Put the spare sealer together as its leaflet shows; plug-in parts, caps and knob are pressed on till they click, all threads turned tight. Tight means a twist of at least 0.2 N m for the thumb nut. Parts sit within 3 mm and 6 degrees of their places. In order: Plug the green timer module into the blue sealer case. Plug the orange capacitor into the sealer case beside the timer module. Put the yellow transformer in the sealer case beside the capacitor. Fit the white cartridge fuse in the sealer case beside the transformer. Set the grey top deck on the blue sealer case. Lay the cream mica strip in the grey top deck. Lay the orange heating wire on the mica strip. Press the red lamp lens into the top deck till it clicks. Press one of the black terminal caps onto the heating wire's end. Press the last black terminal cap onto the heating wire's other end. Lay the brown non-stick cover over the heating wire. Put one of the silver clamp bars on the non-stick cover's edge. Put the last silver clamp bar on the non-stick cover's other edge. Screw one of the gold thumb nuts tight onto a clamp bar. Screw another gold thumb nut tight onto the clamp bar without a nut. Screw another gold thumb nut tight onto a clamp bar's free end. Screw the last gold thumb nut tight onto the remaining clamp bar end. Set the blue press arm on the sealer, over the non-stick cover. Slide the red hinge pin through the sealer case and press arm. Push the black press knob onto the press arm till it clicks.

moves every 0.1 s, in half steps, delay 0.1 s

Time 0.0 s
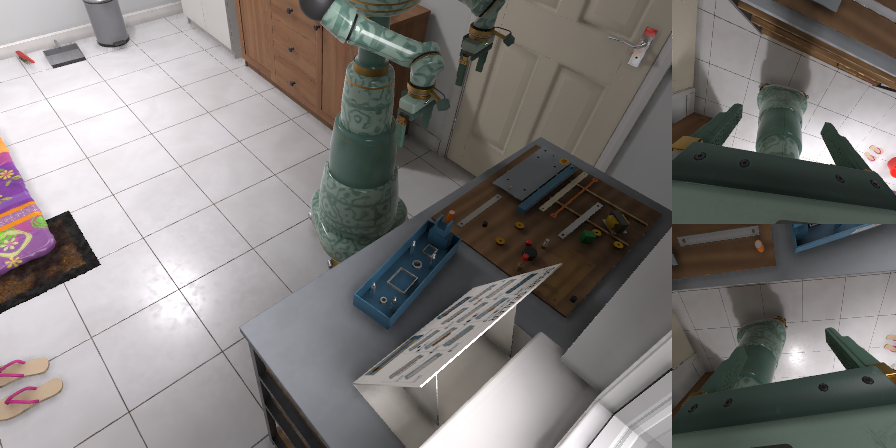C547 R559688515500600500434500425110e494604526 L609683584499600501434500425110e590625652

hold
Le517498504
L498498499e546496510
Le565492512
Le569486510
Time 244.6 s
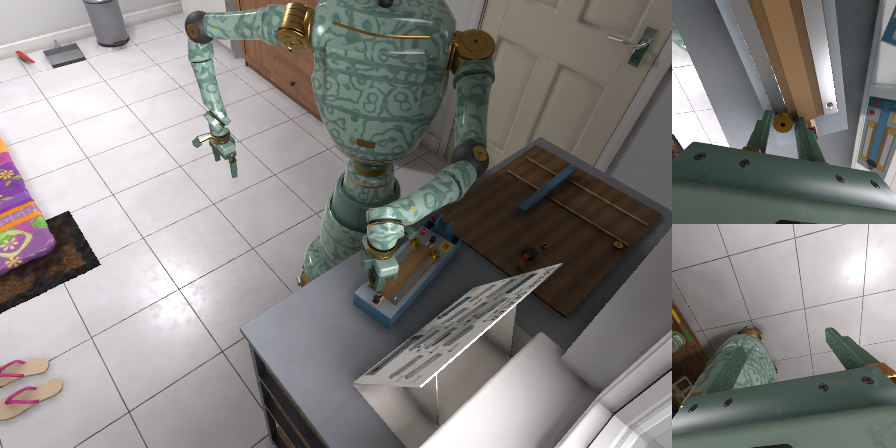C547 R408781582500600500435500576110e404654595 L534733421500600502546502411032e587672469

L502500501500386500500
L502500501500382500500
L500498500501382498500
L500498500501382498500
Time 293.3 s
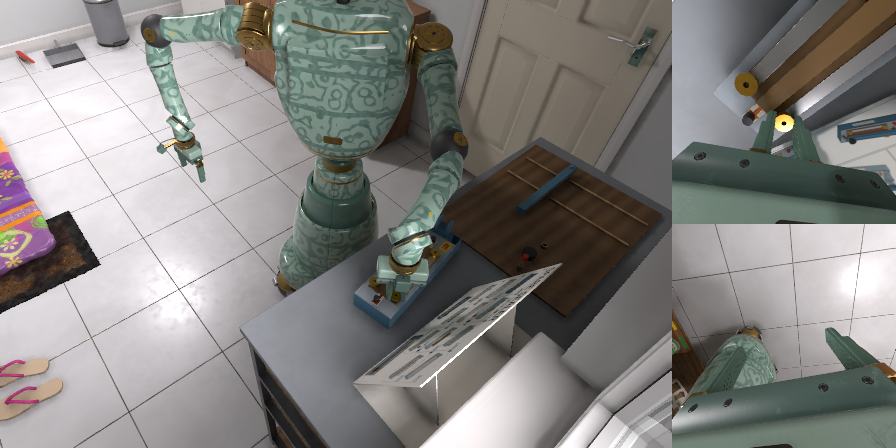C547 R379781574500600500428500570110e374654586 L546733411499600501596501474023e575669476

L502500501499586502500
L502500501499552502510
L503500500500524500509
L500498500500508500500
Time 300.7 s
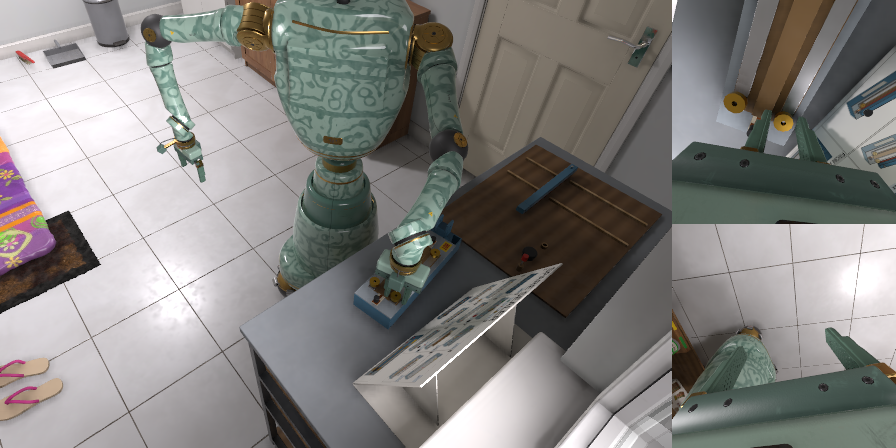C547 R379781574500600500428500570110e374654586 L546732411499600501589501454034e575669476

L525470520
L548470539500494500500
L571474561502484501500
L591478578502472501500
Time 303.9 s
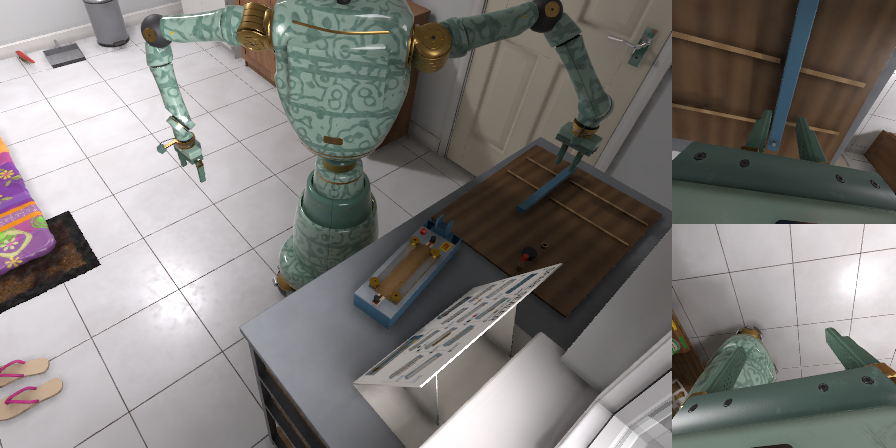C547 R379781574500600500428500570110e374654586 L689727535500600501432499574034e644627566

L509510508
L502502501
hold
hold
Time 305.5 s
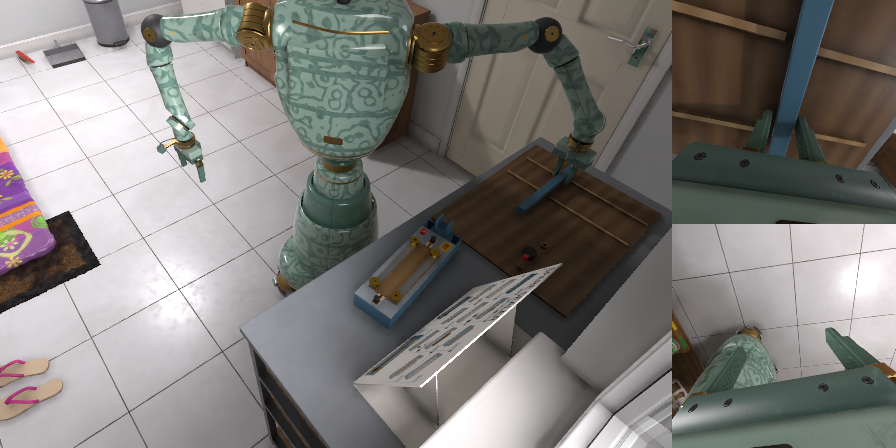C547 R379781574500600500428500570110e374654586 L692742537501600500433500574023e646636561

hold
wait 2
L500488500
L497476497
L482464490
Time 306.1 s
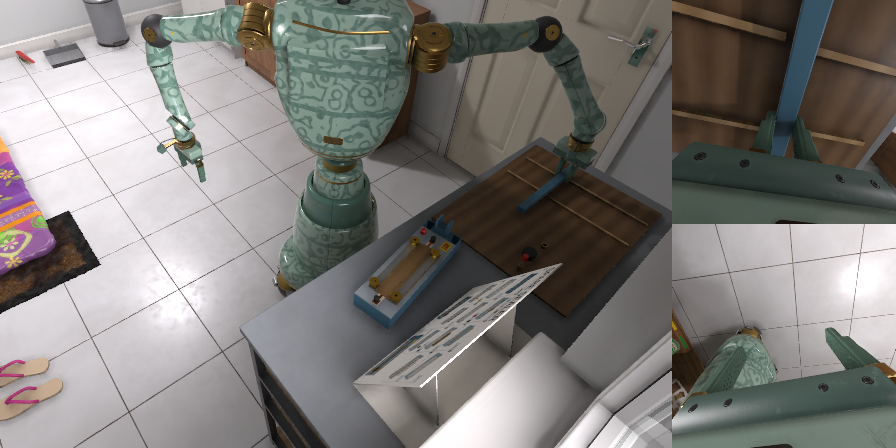C547 R379781574500600500428500570110e374654586 L692740536501600501433500574023e646634562

L464454478499500502500
L438450459
L415450443499498502500
L398454432500496503500
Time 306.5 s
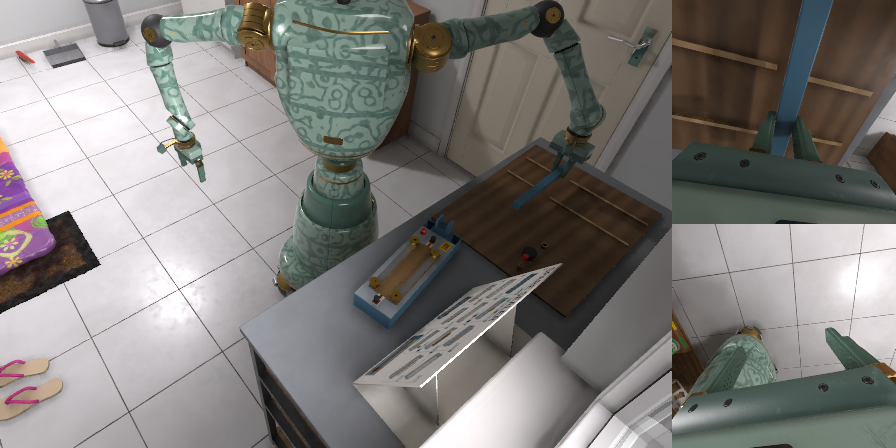C547 R379781574500600500428500570110e374654586 L679730528502600501432501573023e643622563

L392458429500496503500
L389462427500496503500
L391464428497496503500e492472475
L391468428497496503500e494480472
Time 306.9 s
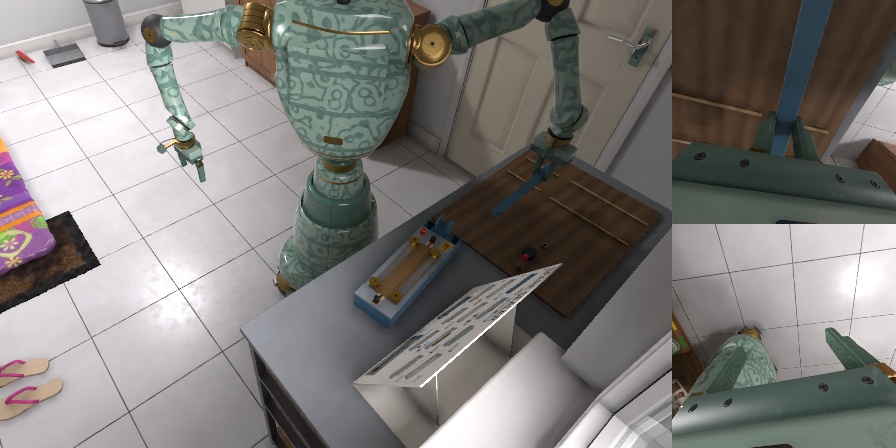C547 R379781574500600500428500570110e374654586 L656722512501600501430500571023e641612557

L391470428500494503500e498490467
L391472428500494503500
L392474429497496503500
L392476429497496503500
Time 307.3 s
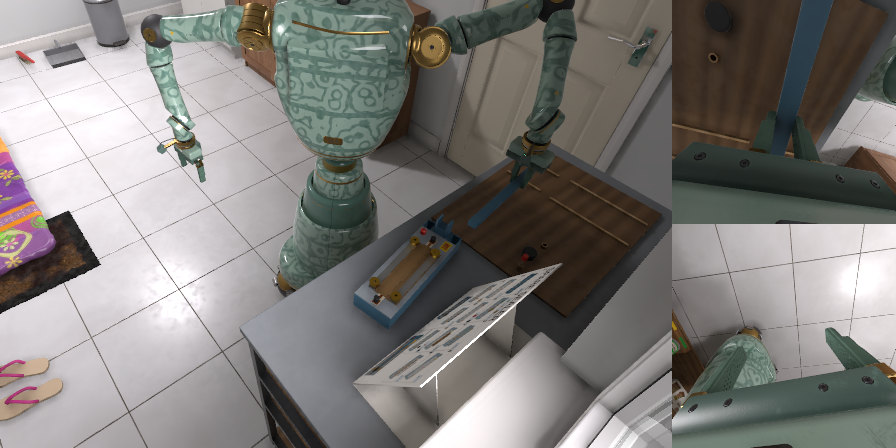C547 R379781574500600500428500570110e374654586 L633716497501600501427500568023e641611548

L392478427499494504500
L390482425500494503500
L388484426499494502500e516598433
L394486428e514638436
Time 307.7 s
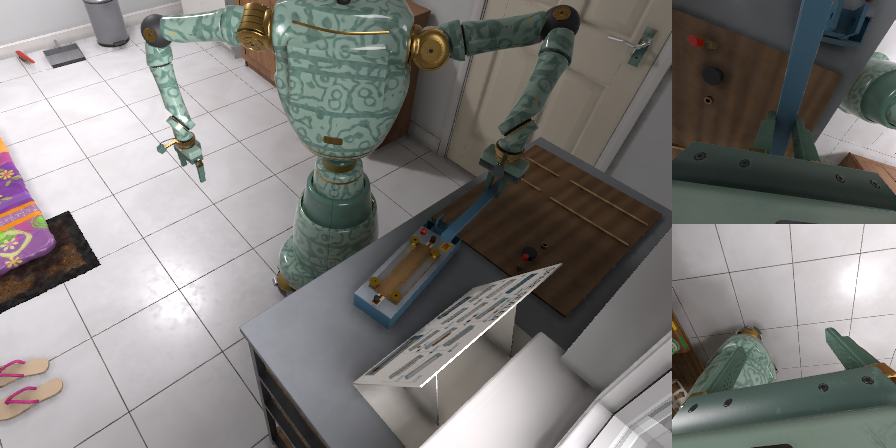C547 R379781574500600500428500570110e374654586 L609712481501600503424499565023e644626534

L404490434497496503500e499680442
L405496432497494503500e467688426
L398502426496496502500e435656405
L393510425
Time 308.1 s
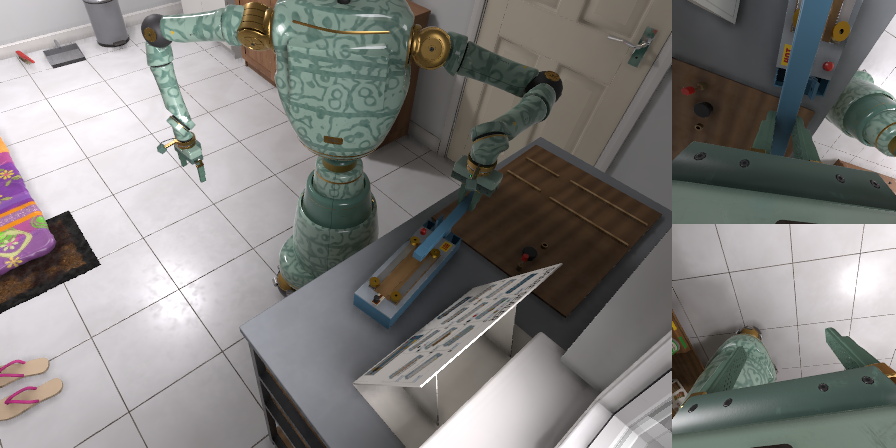C547 R380781574500600500428500570110e374654586 L589712466499600502422498563023e637663518

L401524434497500500500
L429534454
L462540477
L488530493
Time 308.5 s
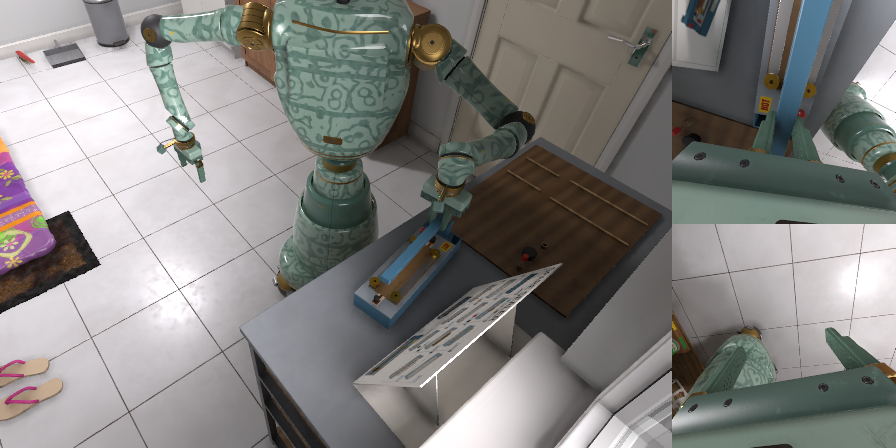C547 R379781574500600500428500570110e374654586 L573719456500600502422499563023e624675505

L498512499
L501502498
hold
hold
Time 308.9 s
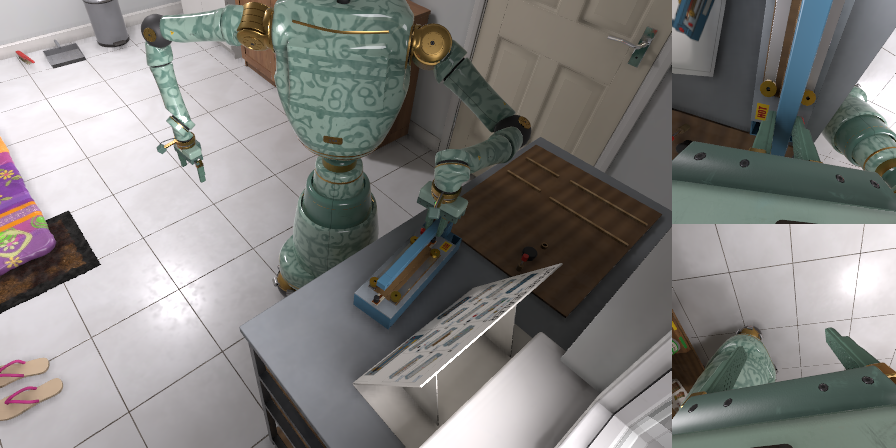C547 R379781574500600500428500570110e374654586 L573721455500600502422499563023e623676505

hold
L499500502
L497506503
L497508503
L499508502
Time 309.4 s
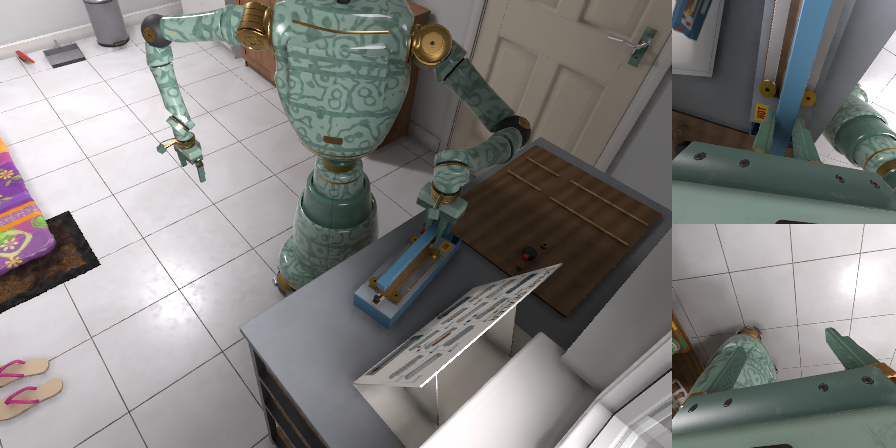C547 R379781574500600500428500570110e374654586 L572723456500600502422499563023e623677505

L500508500
L500508500497500500500
L500512500
L502516501499500502500
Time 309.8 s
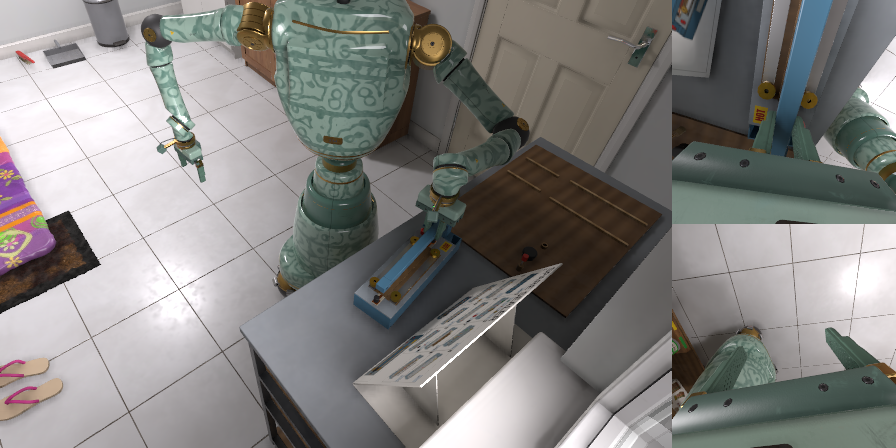C547 R379781574500600500428500570110e374654586 L572725456500600501422499563023e623679506

L502520501e494518508
L502522501
L502522501
hold
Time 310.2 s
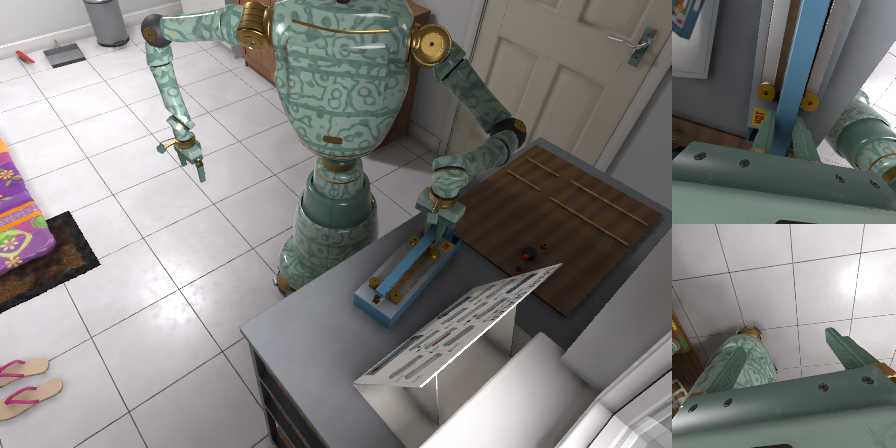C547 R379781574500600500428500570110e374654586 L572726455499600500422499563024e622680507

hold
hold
L500494503
L500474503
L500470500
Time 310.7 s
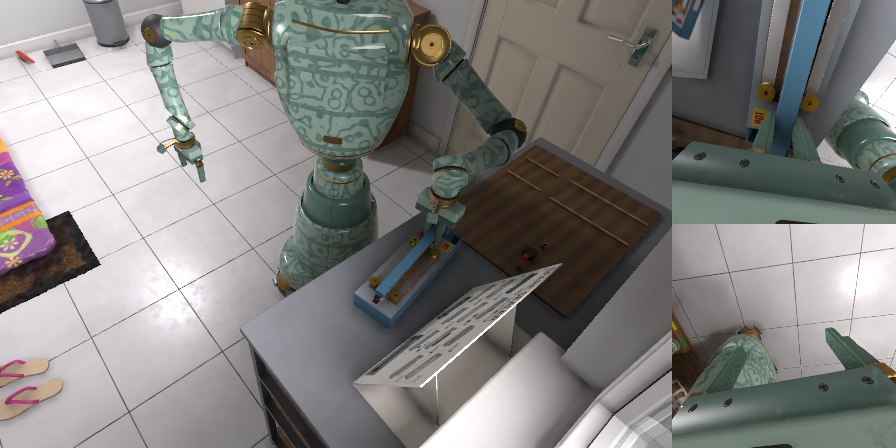C547 R379781574500600500428500570110e374655586 L572726456500600501422499563023e623679506

hold
hold
hold
hold
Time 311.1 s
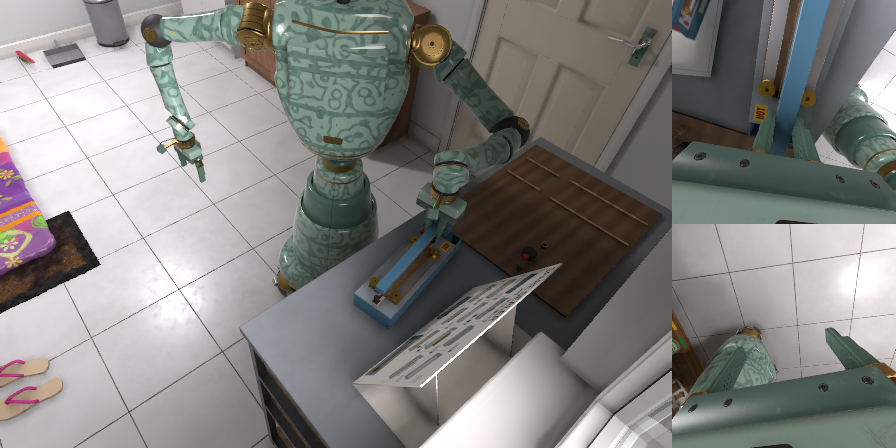C547 R379781574500600500428500570110e374654586 L572723456500600501422499563023e623678506

hold
hold
L498500499
L498502499
L500504500
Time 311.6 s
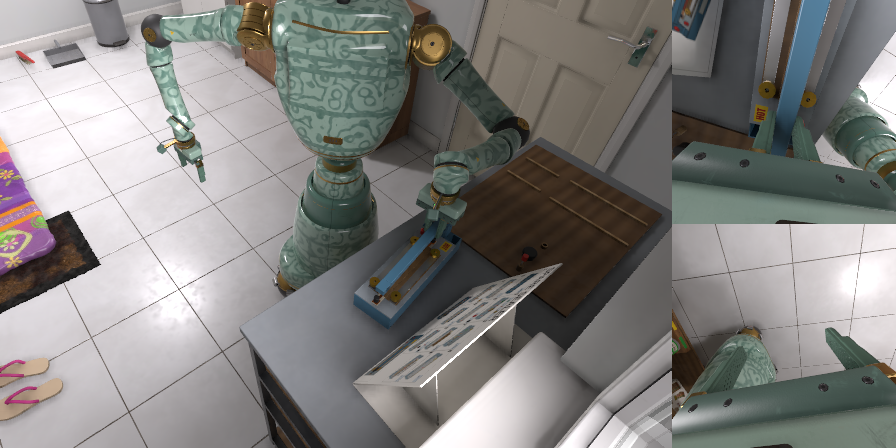C547 R379781574500600500428500570110e374654586 L572723455500600501422499563023e623678506

L500502500
L498500499
hold
L500498500
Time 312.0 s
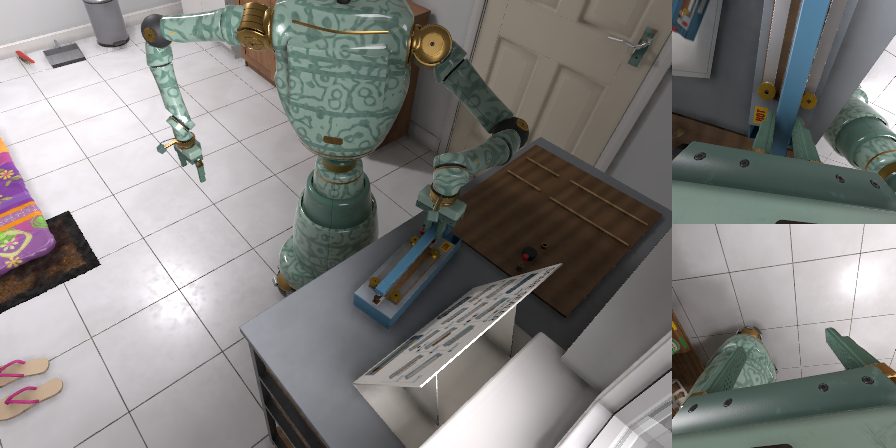C547 R379781574500600500428500570110e374654586 L572724455500600501422499563023e623678506

L502496501
L503496503
L500498503
L500498503500500500500
L497498503
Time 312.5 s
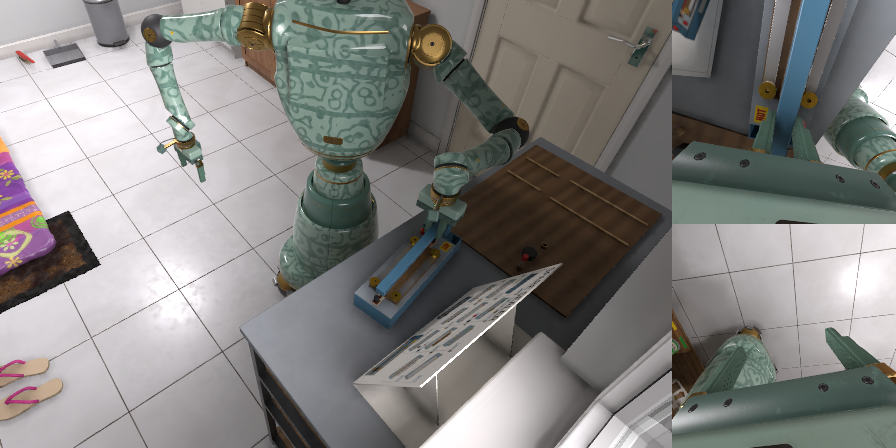C547 R379781574500600500428500570110e374654586 L572724456500600501422499563023e623678506

hold
L497498500
L498498499
L500498497
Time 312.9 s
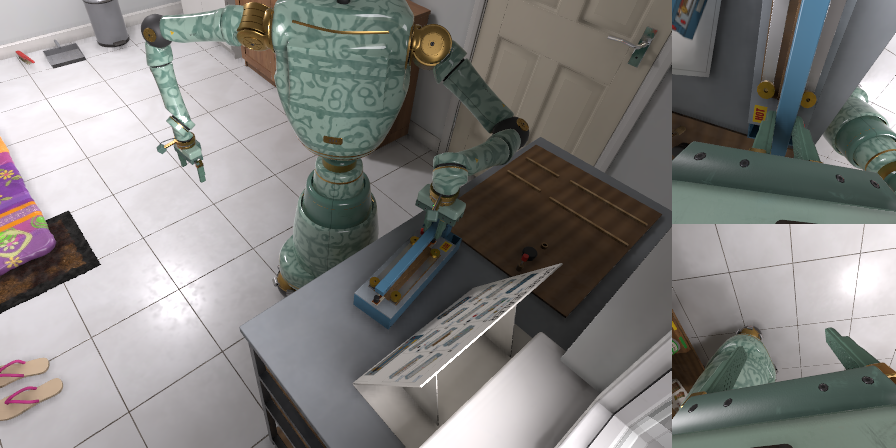C547 R379781574500600500428500570110e374654586 L572724456500600501422499563023e623678506

hold
L500500500
L502502501
hold
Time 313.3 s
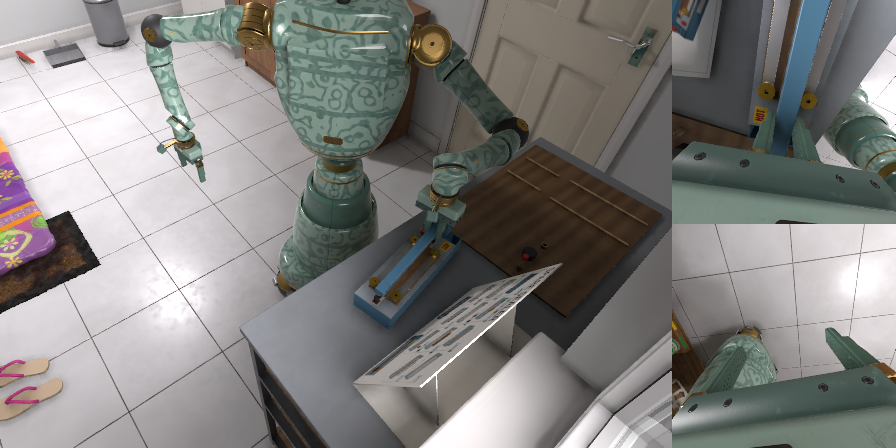C547 R379781574500600500428500570110e374654586 L572724455500600501422499563023e623679506

hold
hold
L499506502
L499514502
L500520500
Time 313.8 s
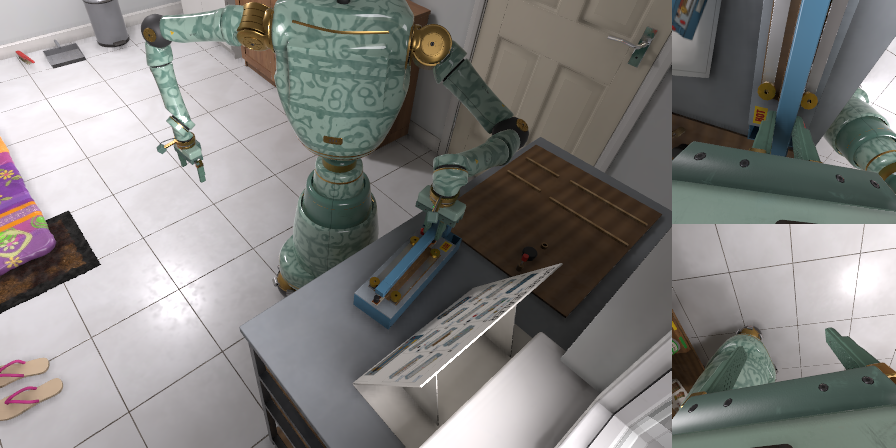C547 R379781574500600500428500570110e374654586 L572726456500600501422499563023e622679506

L502522501
hold
L502520501
hold
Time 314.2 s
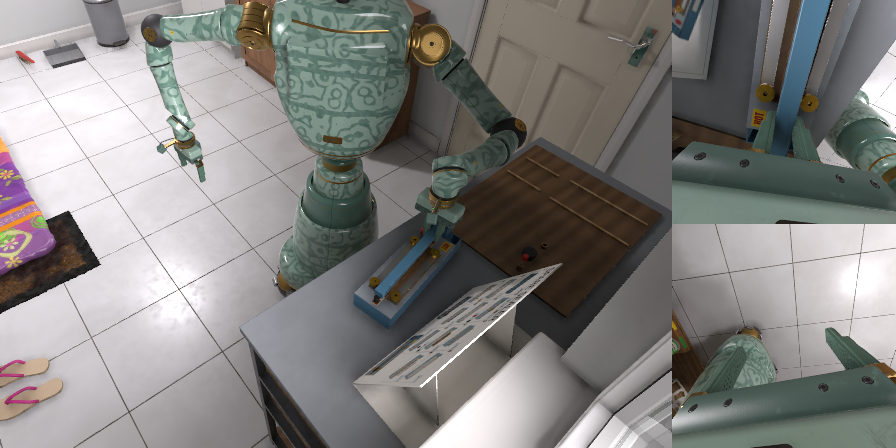C547 R379781574500600500428500570110e374655586 L572727455499600500422499563023e622680507

hold
L502494501
L502472501
L502468501501500498500
hold
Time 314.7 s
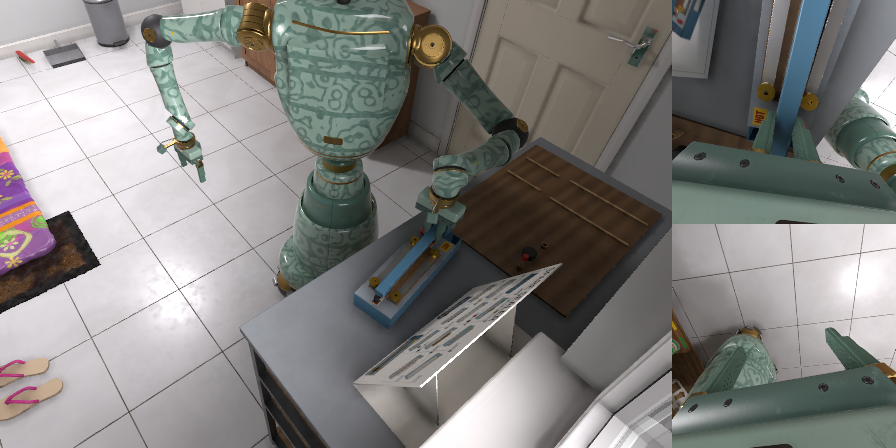C547 R379781573500600500428500570110e374654586 L572724455500600501422499563023e623677505

hold
hold
hold
hold
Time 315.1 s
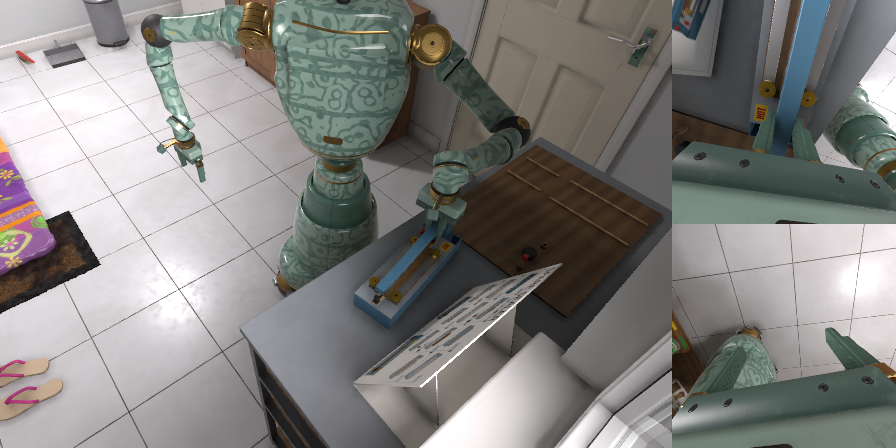C547 R379781574500600500428500570110e374654586 L572723456500600502422499563023e623677505

L498498499499500502500
L498500499497500503500e498510506
L500502500
L500504500
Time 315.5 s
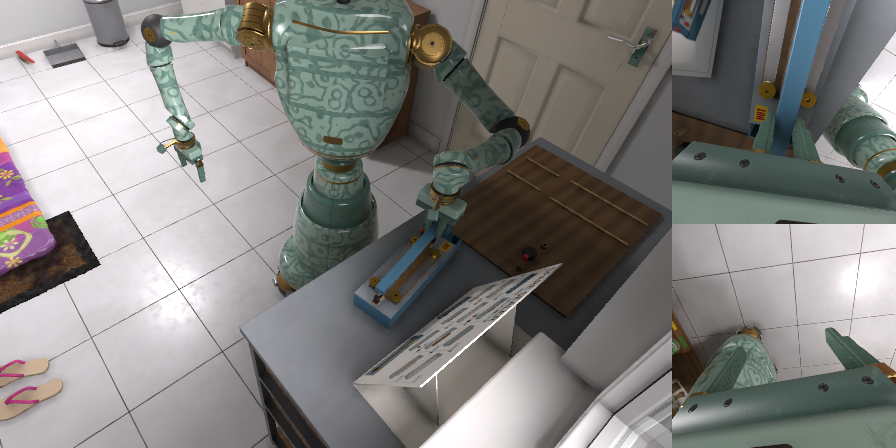C547 R379781574500600500428500570110e374654586 L572723455499600501422499563023e623678506

L498502499
hold
L498498499
L501498498
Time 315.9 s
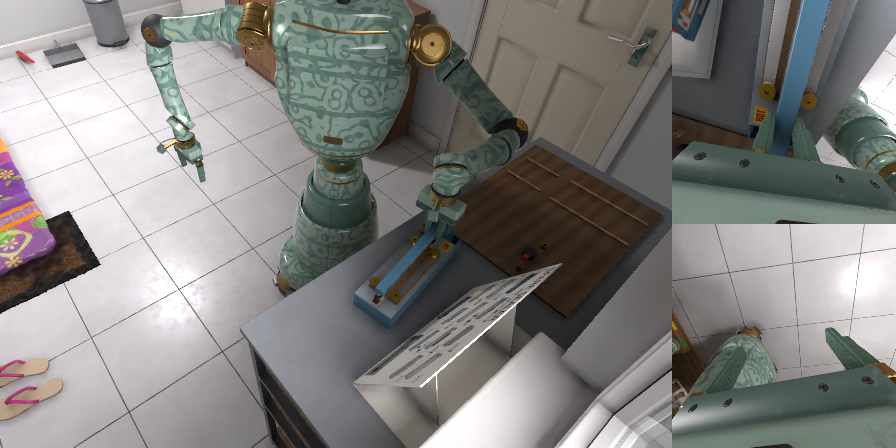C547 R379781574500600500428500570110e374654586 L572724455499600501422499563023e622679506

L504498501
L503498503
L501498506
hold
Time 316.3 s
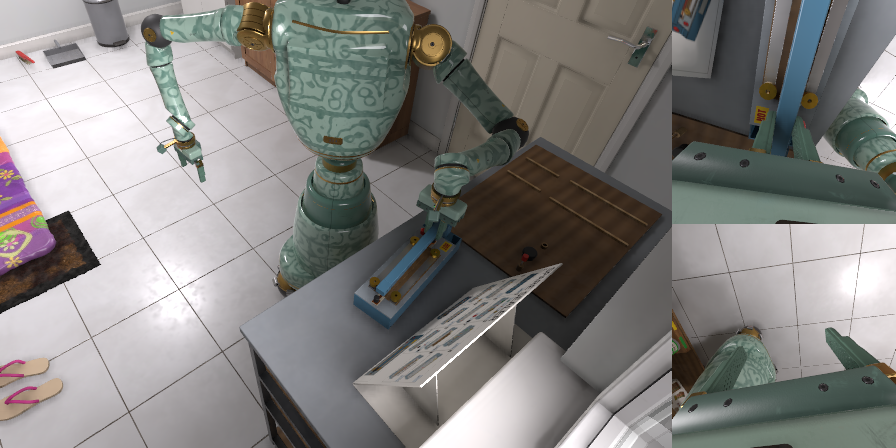C547 R379781574500600500428500570110e374654586 L573724455499600501422499563023e623679506

L497498503
L496496502
L496496499
L497498497
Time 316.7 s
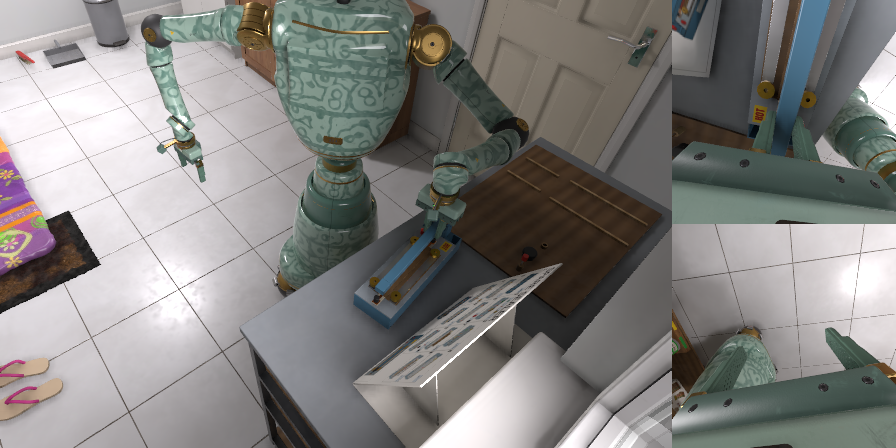C547 R379781574500600500428500570110e374654586 L572724456499600501422499563023e623679506

L500498497
L500498497
L501500498
L502502501
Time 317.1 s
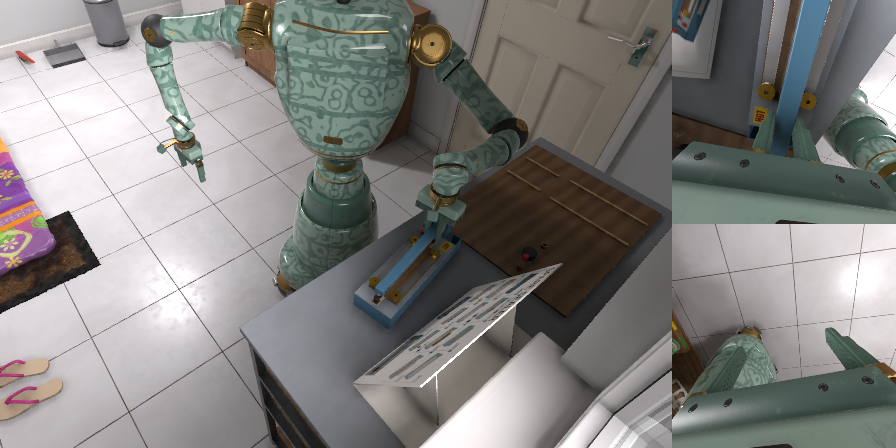C547 R379781574500600500428500570110e374654586 L572724455499600501422499563023e622679506

hold
hold
L502498501
hold
L499500502
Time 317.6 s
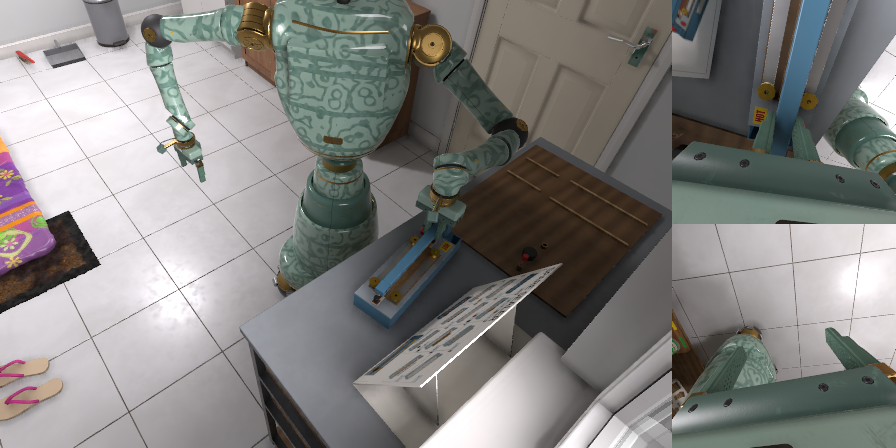C547 R379781574500600500428500570110e374654586 L572724455499600501422499563023e623679506

L499506502
L500514500
L500518500
L500518500
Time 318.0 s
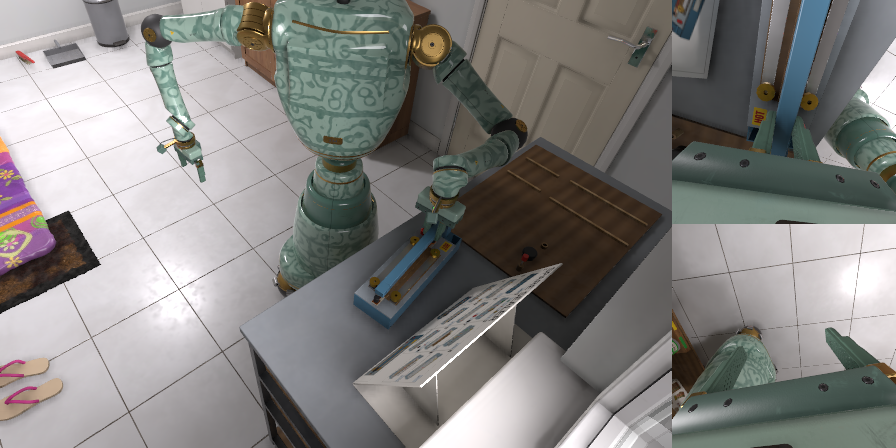C547 R379781574500600500428500570110e374654586 L572727455499600500422499563023e622680507

L502518501
hold
hold
L500492503
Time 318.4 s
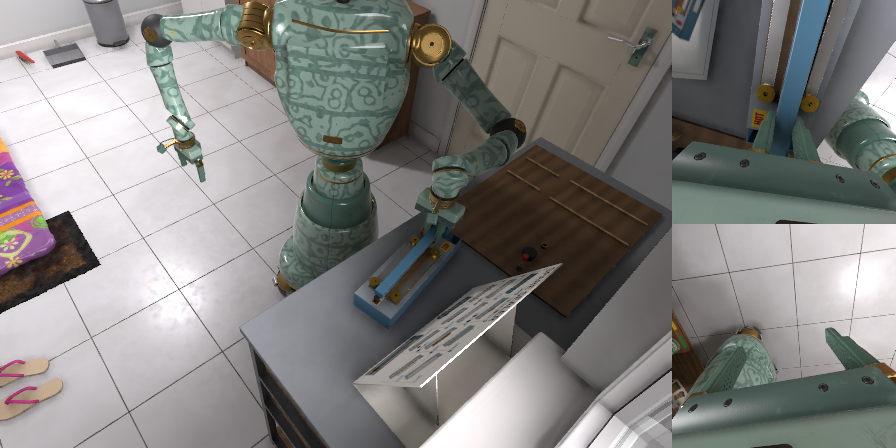C547 R379781574500600500428500570110e374655587 L572727455499600500422499563023e622680507

L500472503
L500468500
hold
hold
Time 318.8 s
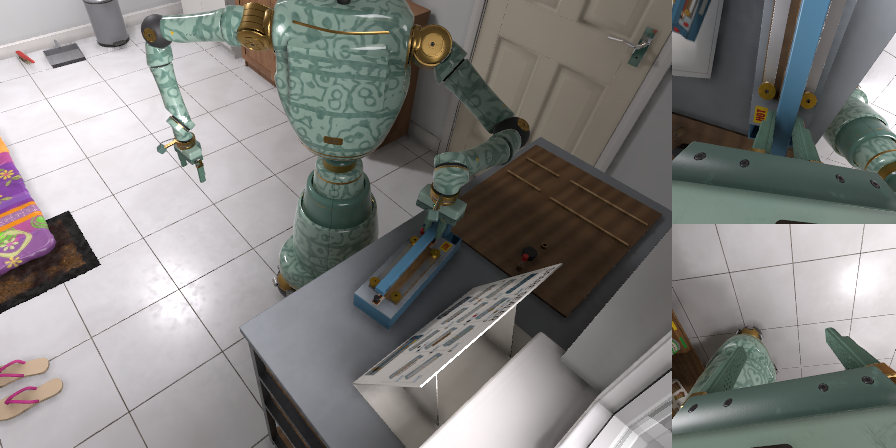C547 R379781574500600500428500570110e374654586 L572723455499600501422499563023e623678505

hold
L501500498497502500500
L503502500
L502504501499500502500
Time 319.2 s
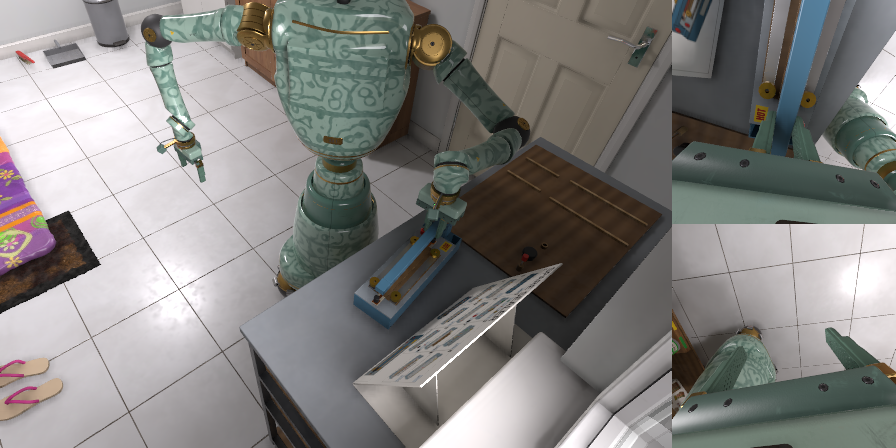C547 R379781574500600500428500570110e374654586 L572723455499600500423499563023e623678506

L500504500
L498502499
L497498497
L500498497
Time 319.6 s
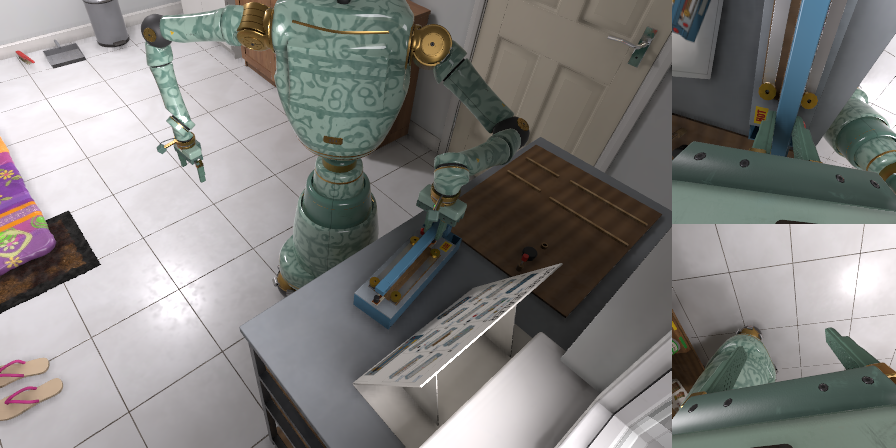C547 R379781574500600500428500570110e374654586 L572724455499600500422499563023e623678506

L503498500
L504498501
L505498504
L501498506
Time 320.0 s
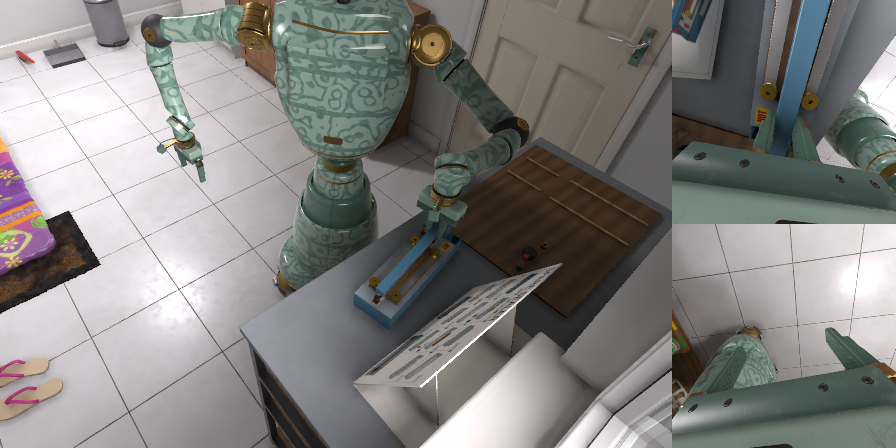C547 R379781574500600500428500570110e374654586 L573724455499600500422499563023e623678506

L498496506
L496496505
L496498502
L496498499
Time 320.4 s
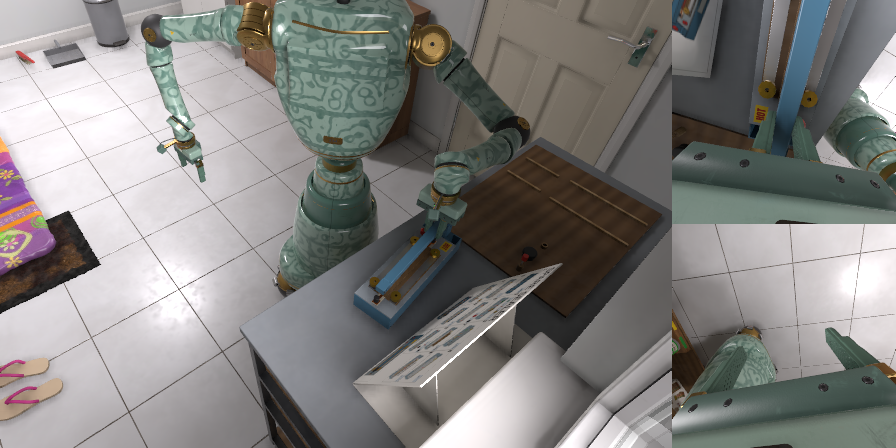C547 R379781574500600500428500570110e374654586 L572724456499600500422499563023e623678506

L495498496
L498498496
L501498496
L503500500
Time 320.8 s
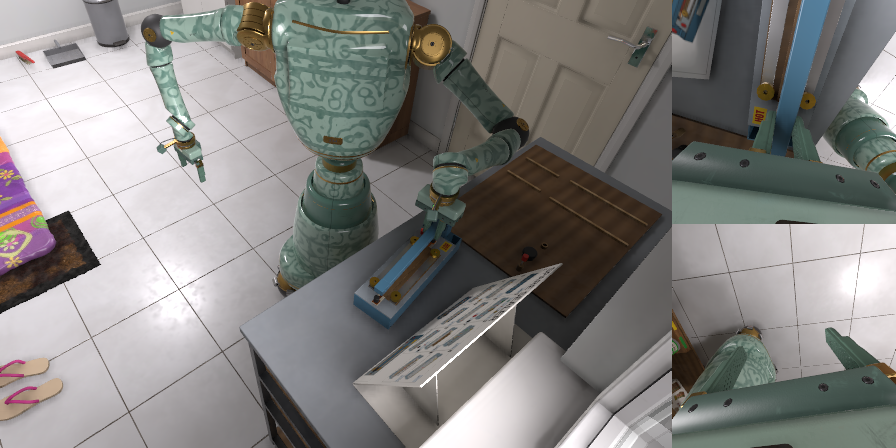C547 R379781574500600500428500570110e374654586 L572724455499600500422499563023e623678506

L503502503
hold
hold
hold
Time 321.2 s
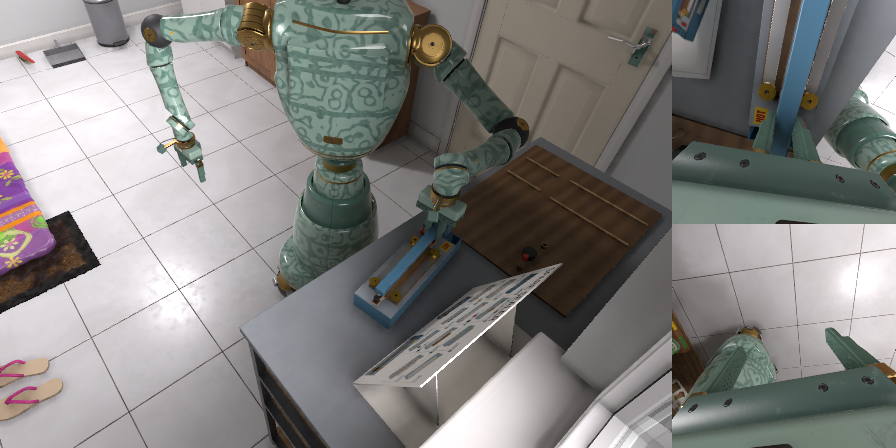C547 R379781574500600500428500570110e374654586 L572725455499600500422499563023e623678506

L500506500e495512503
L500516500
L499522502
L499530502
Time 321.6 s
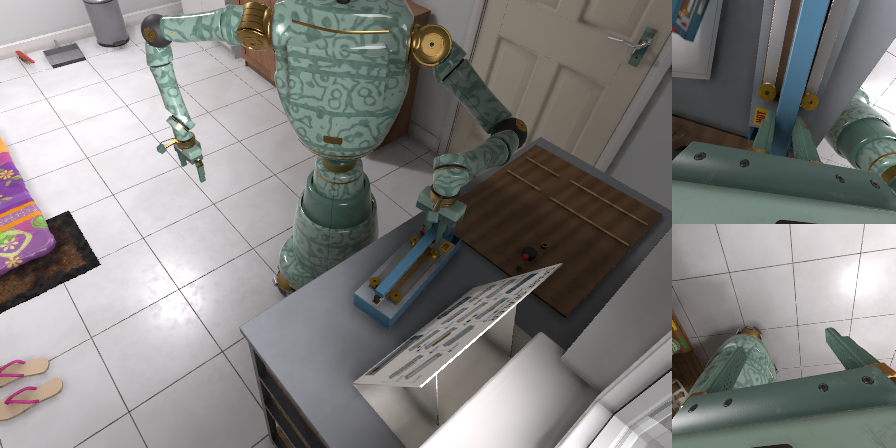C547 R379781574500600500428500570110e374654586 L572725455499600499422500563023e622680507

L500532503
hold
L500520503
hold
L500516503
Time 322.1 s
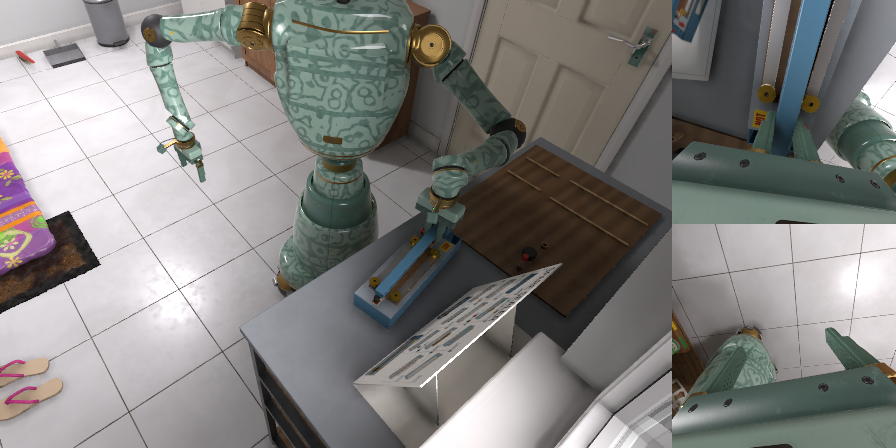C547 R379781574500600500428500570110e374655586 L572727455499600498422500563023e622681507

L500504503
L500486503
L500464503
L500448503
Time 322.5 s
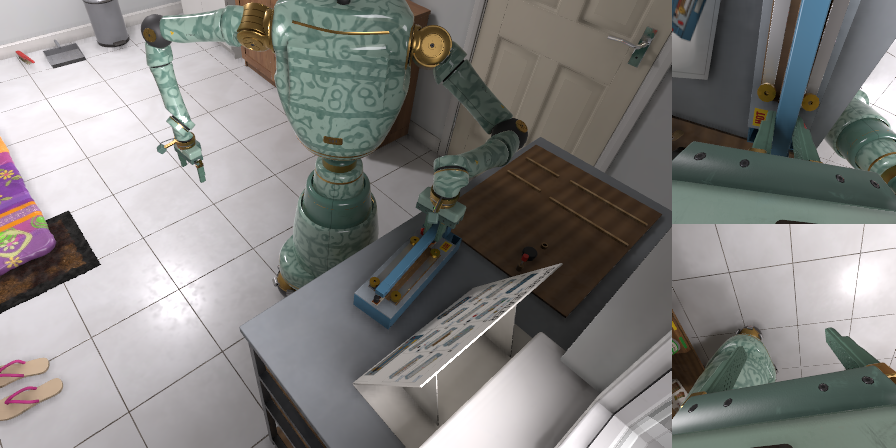C547 R379781574500600500428500570110e374654586 L572723455499600500422499563023e623678506

L511450512
L526458522499498502500
L552470540499494502500
L574482561497490503500
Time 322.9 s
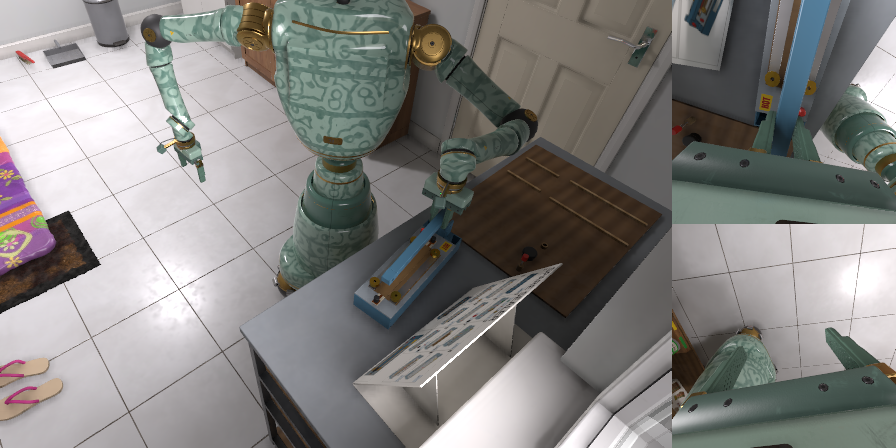C547 R379781574500600500428500570110e374654586 L578715460499600499421499561023e631670510

L585494570496486502500
L584502571496484502500
L576510565496484502500
L571512558496486502500
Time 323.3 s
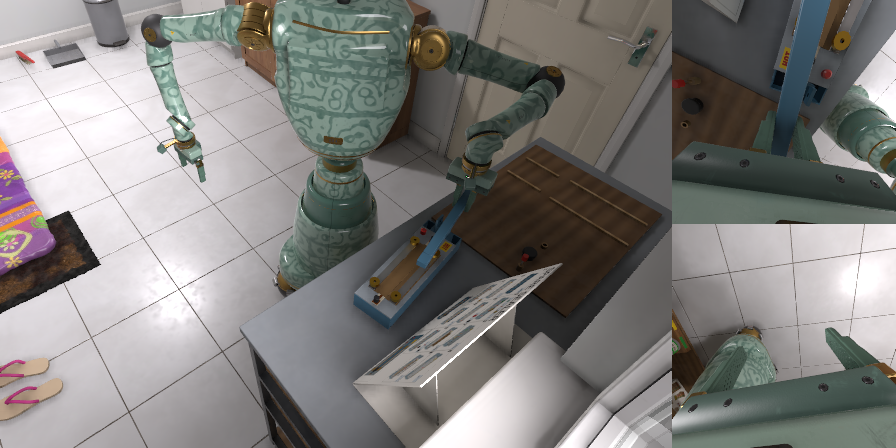C547 R379781574500600500428500570110e374654586 L596715475498600496415500552023e644642529

L573516560496484502500e490346541
L582524565495480503500
L586534568495480506500
L588546570496480505500
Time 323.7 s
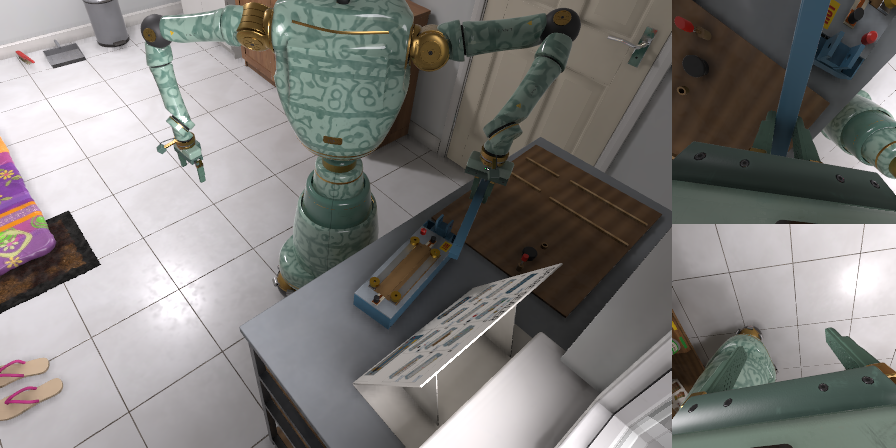C547 R379781574500600500428500570110e374654586 L612721488496600492408499540023e642616538

L579556565496482502500
L563566552497488500500
L548568539499492502500
L528558523
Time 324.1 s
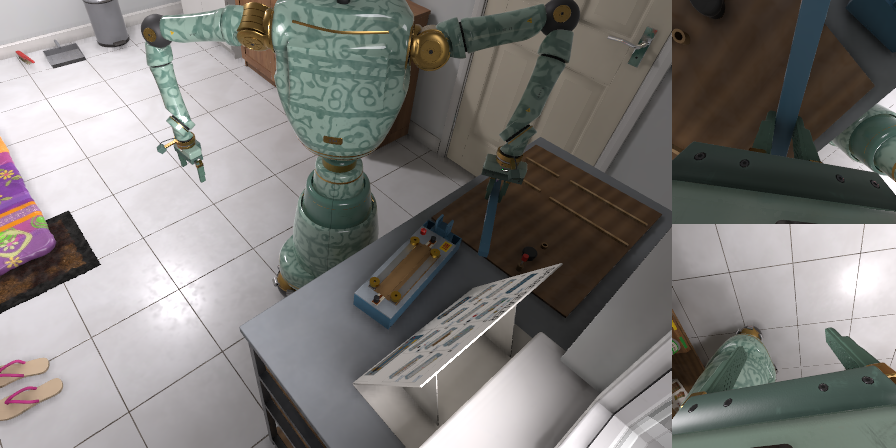C547 R379781574500600500428500570110e374654586 L627735500495599489405499531023e643618540

L511542509
L500528503
L500518500
L500512500
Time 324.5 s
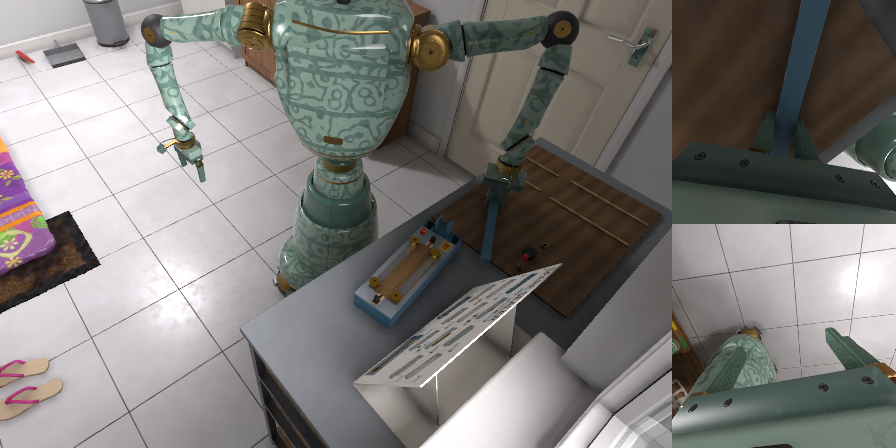C547 R379781574500600500428500570110e374654586 L628742502495599490405499531023e644624538

L500506500
hold
hold
L500498500500498500510
hold
